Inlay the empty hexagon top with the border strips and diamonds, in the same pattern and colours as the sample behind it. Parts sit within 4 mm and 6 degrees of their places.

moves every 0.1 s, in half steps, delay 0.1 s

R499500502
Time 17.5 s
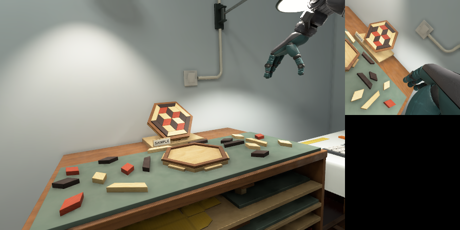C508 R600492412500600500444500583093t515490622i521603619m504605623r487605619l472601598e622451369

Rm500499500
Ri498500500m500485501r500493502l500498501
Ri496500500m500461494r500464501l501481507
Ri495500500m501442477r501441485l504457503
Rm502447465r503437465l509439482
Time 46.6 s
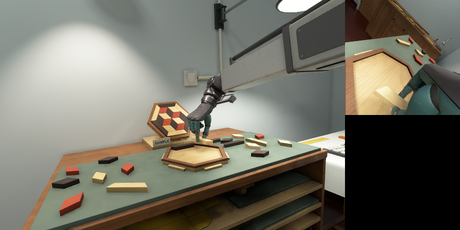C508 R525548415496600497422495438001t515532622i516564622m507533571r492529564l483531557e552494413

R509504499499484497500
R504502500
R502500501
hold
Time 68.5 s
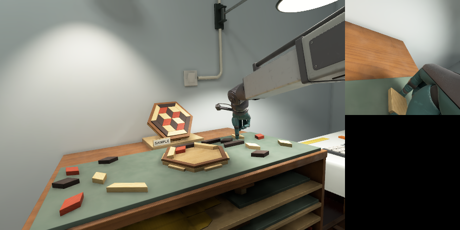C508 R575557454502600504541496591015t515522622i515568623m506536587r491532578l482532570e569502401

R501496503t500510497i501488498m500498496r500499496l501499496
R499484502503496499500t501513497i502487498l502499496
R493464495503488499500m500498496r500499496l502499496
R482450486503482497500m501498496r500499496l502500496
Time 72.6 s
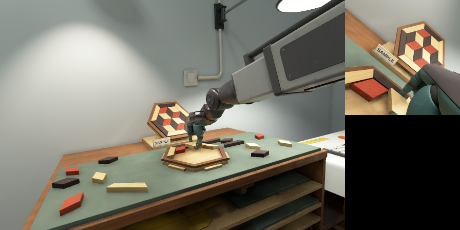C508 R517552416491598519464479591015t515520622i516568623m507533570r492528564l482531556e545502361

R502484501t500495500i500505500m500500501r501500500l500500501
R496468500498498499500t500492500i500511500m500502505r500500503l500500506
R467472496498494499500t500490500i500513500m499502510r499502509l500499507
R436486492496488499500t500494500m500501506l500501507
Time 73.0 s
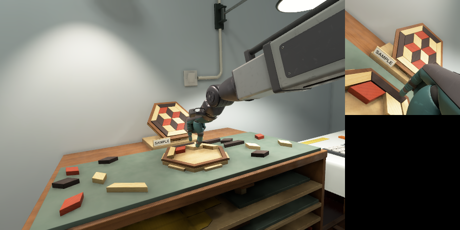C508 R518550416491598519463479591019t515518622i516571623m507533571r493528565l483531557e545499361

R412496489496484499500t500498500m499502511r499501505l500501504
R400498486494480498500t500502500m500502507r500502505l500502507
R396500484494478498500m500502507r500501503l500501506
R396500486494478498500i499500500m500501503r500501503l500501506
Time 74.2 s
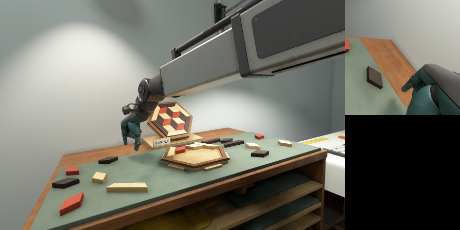C508 R456547406494600506428491569031t515513622i515582623m507536586r492531579l482532570e497495368

R425516489497482497500
R448526494499486497500
R471524497498490499500
R487514499
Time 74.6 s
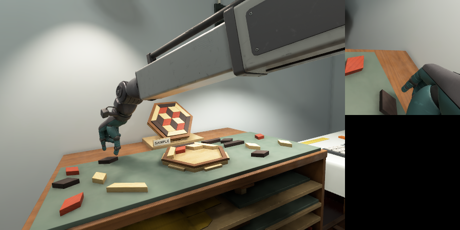C508 R441549404496600503420495560031t515513622i515582623m507536586r492531579l482532570e483497371

R497504501499498502500
hold
hold
hold
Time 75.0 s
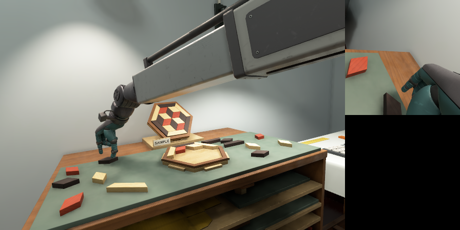C508 R438552403496600503418495557031t515513622i515582623m507536586r492531579l482532570e482498372

hold
hold
R504500501
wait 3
R501514503t500503500i500497500
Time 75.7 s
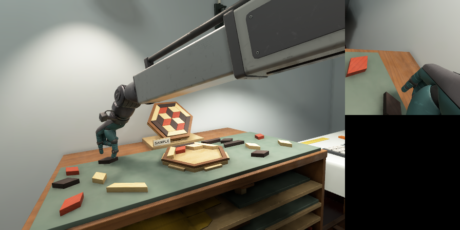C508 R438552403496600503418495557031t515513622i515582623m507536586r492531579l482532570e482498372

R503528503t500506500i500494500
R504528501t500510500i500491500
R502518501t500509500i500489500
R500508500t500507500i501489500
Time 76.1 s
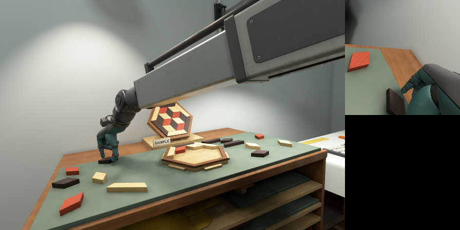C508 R439556404496600503418495557024t515518622i515577623m507536586r492531579l482532570e482502372

Ri500494500
R499504502500498500500t500506500i500495500
Rt500500499
Rt501505498i501492499m500500498r500500497l500500499
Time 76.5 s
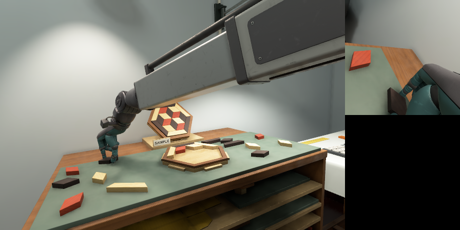C508 R439557403496600502418495557016t515521623i515568623m507536586r492531579l482532570e482502372

R499502502t501510497i502488498m500498496r500499496l501499496
R501494503500504500500t501512497i502488498m500498496
R501480503502508501500t501514497i502487497m500498496r500499496l502499496
R508460501501518503500t501514497m500498496r500499496l502500496
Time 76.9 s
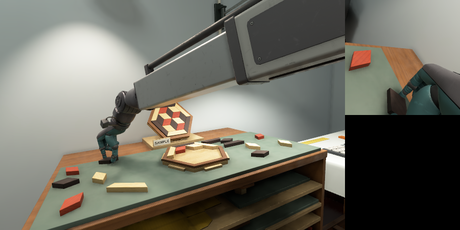C508 R439557403496600502418496557014t515521622i516566623m507535583r492530576l482532567e482502372

R523448501503532503500m500499496r500499496l501500496
R555458503503544503500m500499496r500499496l501499496
R582474505503554503500t501513497m500499496r500499496l500499496
R601490506505558504500m500499496r500499496l500499496
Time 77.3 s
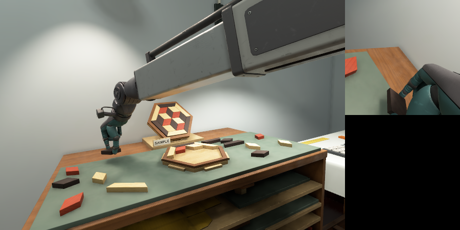C508 R442549404495600505429493570013t515521622i516565623m507533579r492530572l484531563e485495366

R607498506506558502500m500499496r500499496
R607502506506558500500i501488498m500499496r500499496l500500498
R607502506506560500500
R607502506505560498500t501514497m500500497r500500497l500501499
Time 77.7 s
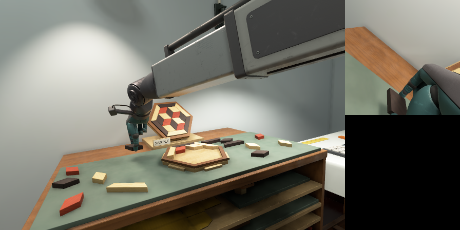C508 R465547405495599510468489594013t515521622i515565623m507532574r492528568l483530558e497495357

R607502506505560498500
R607502506505560498500
R607502506506560496500t501513497m500501498r500501498
R605502507504560495500
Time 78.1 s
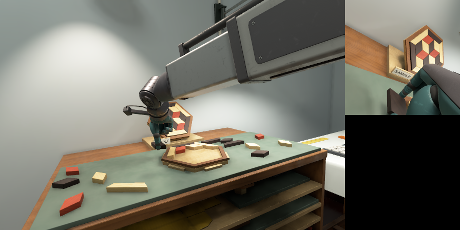C508 R488547406500599515510485598012t515521622i515565623m507532571r492528565l483531557e505496353

R598502507504558495500
R581504507504552495500
R564506506504542495500
R541506506501528496500
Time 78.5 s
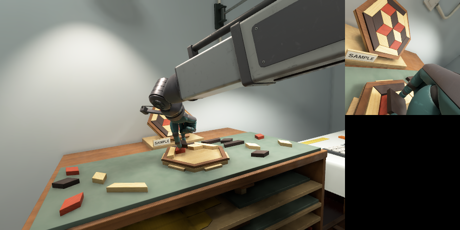C508 R506547407508598517544481588013t515521622i515565623m507533570r492529565l483531557e509497354

R523506503499518497500
R508504501499510497500
hold
hold
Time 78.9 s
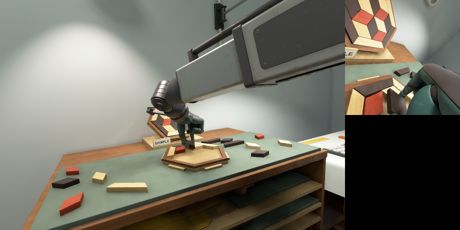C508 R514548407512598516559480578013t515521622i515565623m507533570r492529565l483531557e509498357

hold
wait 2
R499502502
hold
hold
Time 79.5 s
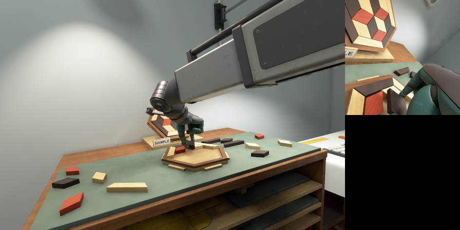C508 R514548407513598516560479577013t515521622i515565623m507533570r492529565l483531557e509499357

hold
R502506501500502500500
R504514501500504500500
R504520501500504500500
R501522503
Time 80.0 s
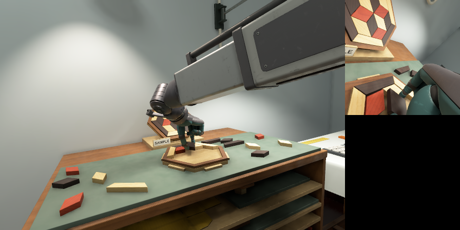C508 R514550407513598516561479576013t515521622i515565623m507533570r492529565l483531557e509500357

R497516507
R496506511
R494502515
R496502516
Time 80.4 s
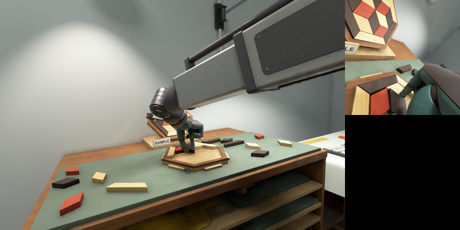C508 R514552408514598516562479576013t515521622i515565623m507533570r492529565l483531557e508503358

R498502510
hold
hold
Rt501507499i501495499
R499504502t501500500i500499500r500499500
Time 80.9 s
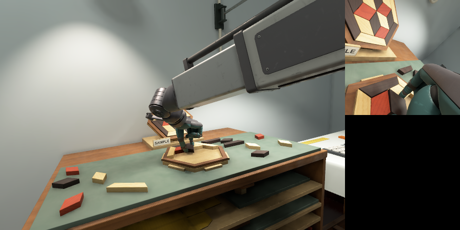C508 R513552410514598516562479576013t514520622i515564622m507533570r492529565l483531557e507503360

Rt500499500i500501500r500499500
Rr500500499
Rt500499500i500501500r500501500
R501500503i500501500
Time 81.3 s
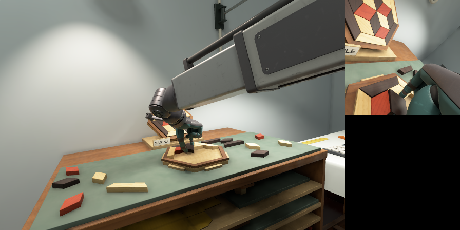C508 R513552409514598516562479576016t514518622i515565623m507533570r492528565l483531557e507503360

R501484503t500495500i499506501m500500501
R496466499t501493500i500514500m500502505r499500503l499501504
R474470485497496501500t501491500i500517500m500501510l499500506
R446486468497494503500t501494500i500512500m499502512r499501509l500500510
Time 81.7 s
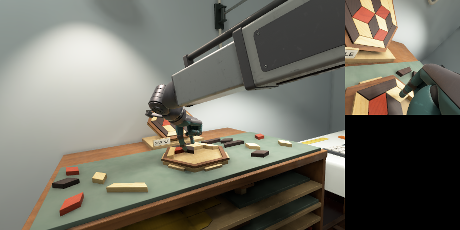C508 R513549409513598516562479576023t514514622i515571623m507533571r492529566l483531558e507500359

R425494457497492503500t500498500i500505500l500500506
R413498452497492503500t500501500m500502504r500502506
R412500450495490502500t500503500m500501503r500501503l500500504
R412500450494490504500t500503500m500501503r500501503l500501505
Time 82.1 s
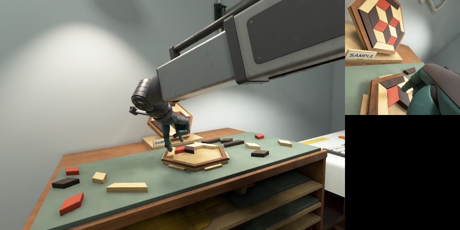C508 R501547402511598515558481579034t515509622i515582623m506535583r491530574l482531566e497497352

R410500449494490504500t500503500
R410500449494490504500m500501502
R412500450494490504500
R412500450494490504500
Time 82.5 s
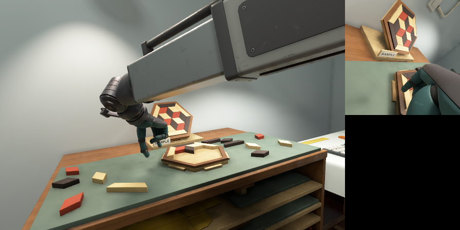C508 R479547390508599512552485584031t515513622i515582623m506536586r491531578l482532570e483496343

R412500450494490504500m500500501
R412500450494490504500
R413502452494490504500
R419506455494490504500
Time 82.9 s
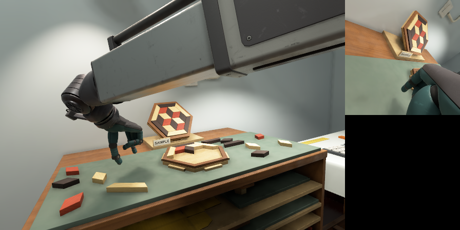C508 R460547379505599509546490588031t515513622i515582623m506536587r491531578l482532570e468495335

R437516464494490504500
R458524477495492502500
R475522488
R489514496497498501500
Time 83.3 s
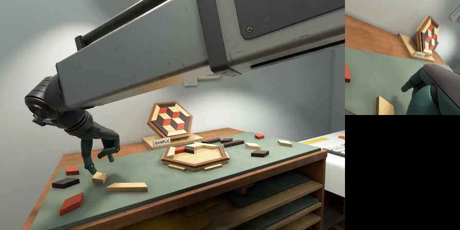C508 R447549371503600506541493591031t515513622i515582623m506536587r491531578l482532570e458497329

R498506499
hold
R501500503
hold
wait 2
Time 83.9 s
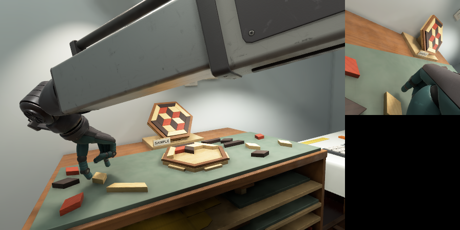C508 R444552370503600505540495592031t515513622i515582623m506536587r491531578l482532570e457498329

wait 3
R502514501t500503500i500499500
R502528501t500506500i500496500
R501528503t500509500i500492500
R501518503t500509500i500490500
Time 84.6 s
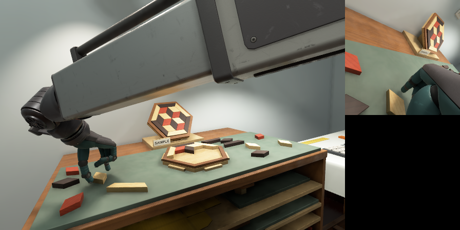C508 R444556369503600505540495592026t515517622i515580623m506536587r491531578l482532570e457501329

Ri500491500
R502504501t500505500i500493500
Rt500505500i500493500
Rt500508500
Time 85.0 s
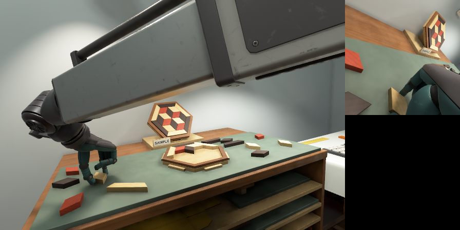C508 R444557369502600505540495592016t515522622i515570623m506536587r491531578l482532570e457502329

Rt500501499
Rt500506498i501493499m500499498r500500498l501500499
R501496503t501511497i502488498m500498496r500499496l501499496
R503482503503496499500t501514497i502487498m500498496l502499496
